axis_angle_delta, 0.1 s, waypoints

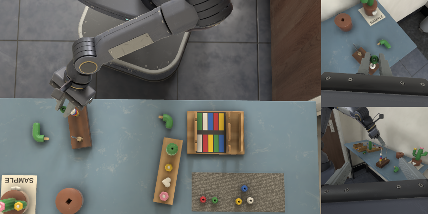R 356 -316 277, 34 93 -11, 94 -33 11, 110. L 545 15 203, 59 -22 -77, -35 -94 0, 19. Base. Camera 604 321 1434, -12 -5 -99, -34 94 0

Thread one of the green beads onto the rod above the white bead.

right position: 0.0 0.1 0.0; rotation: -0.58 -0.81 -0.09 0.1
left position: -0.5 0.2 -0.4; rotation: 0.24 0.06 0.97 0.9; gripper: 1.5
base: 0.0 0.0 0.0
